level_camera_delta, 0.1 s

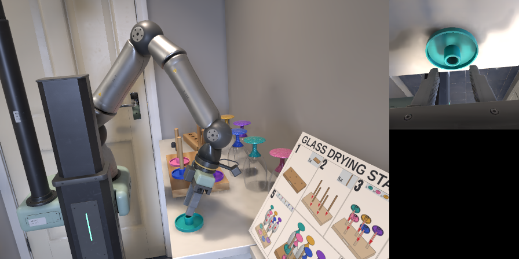R -49 431 699, -42 91 -7, 15 0 -99, 42. Base. Camera 489, -2 28 96, 100 8 0

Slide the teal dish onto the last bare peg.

R500517500500500500500 B500500500
